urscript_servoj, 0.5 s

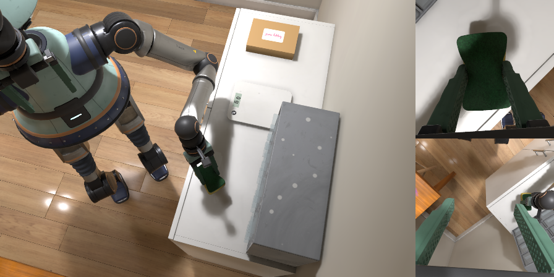R joints 158 -3 -106 54 -22 115 -117, 284 21 1370, 0 0 -100, 0 100 0, 80. L joints 25 46 -29 119 -143 93 43, 462 269 889, 43 3 -90, 7 -100 0, 44. Torso joints 361. Camera 759 144 1972, -35 16 -92, 50 86 -4
servoj([2.7642, -0.0507, -1.8528, 0.9350, -0.3871, 2.0148, -2.0437]) # right
rq_move(0) # right
servoj([0.4417, 0.7943, -0.5036, 2.0754, -2.4899, 1.6289, 0.7559]) # left
rq_move(114) # left
set_torso([0.361])

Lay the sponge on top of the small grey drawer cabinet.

servoj([2.7644, -0.0489, -1.8529, 0.9408, -0.3871, 2.0109, -2.0425]) # right
servoj([0.8896, 0.9474, -0.6209, 2.0698, -2.1973, 1.8916, 1.0857]) # left
rq_move(119) # left
